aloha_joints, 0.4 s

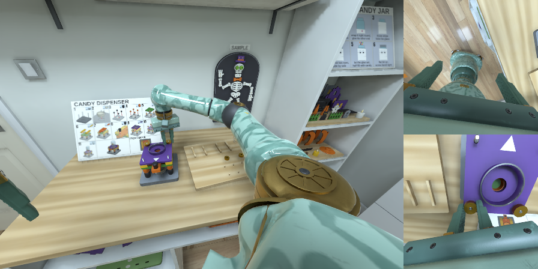R joints 95 62 -75 80 127 -122 -90, 542 -446 121, 1 0 -100, 52 86 0, 23. L joints 140 15 -100 98 161 -105 111, 412 18 285, 0 0 -100, 0 -100 0, 110. Torso joints 262. Base. Head -60 32. Camera 144 -78 479, 43 -73 -53, -86 -51 0
[2.449, 0.264, -1.750, 1.709, 2.806, -1.830, 1.939, 1.00, 1.651, 1.081, -1.313, 1.400, 2.218, -2.121, -1.565, 0.21, 0.262, 0.000, 0.000, 0.000, -1.039, 0.555]

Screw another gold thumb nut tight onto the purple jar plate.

[2.448, 0.265, -1.750, 1.709, 2.805, -1.829, 1.939, 1.00, 1.670, 1.080, -1.340, 1.398, 2.223, -2.111, -1.389, 0.14, 0.262, 0.000, 0.000, 0.000, -1.039, 0.555]
